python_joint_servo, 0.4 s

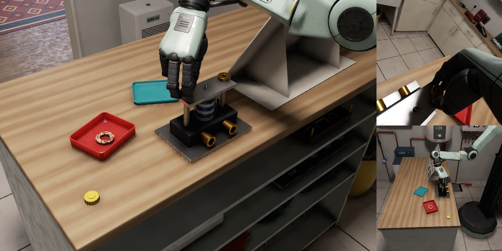R joints 3 34 66 38 -107 -97, 631 82 150, -1 0 -100, -21 98 0, 20, tips 19 36 148, 31 74 150, 8 76 149, -13 51 67. Torso joints 834. Camera 208 685 628, 45 -64 -62, -81 -58 2
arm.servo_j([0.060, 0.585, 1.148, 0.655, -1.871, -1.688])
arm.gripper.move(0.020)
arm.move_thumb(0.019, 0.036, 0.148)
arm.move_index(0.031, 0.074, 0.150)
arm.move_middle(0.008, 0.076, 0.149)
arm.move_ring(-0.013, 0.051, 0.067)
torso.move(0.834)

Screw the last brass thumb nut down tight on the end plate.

arm.servo_j([0.077, 0.416, 1.429, 0.633, -1.671, -1.239])
arm.gripper.move(0.005)
arm.move_thumb(0.021, 0.056, 0.142)
arm.move_index(0.029, 0.065, 0.147)
arm.move_middle(0.008, 0.065, 0.145)
arm.move_ring(-0.013, 0.051, 0.068)
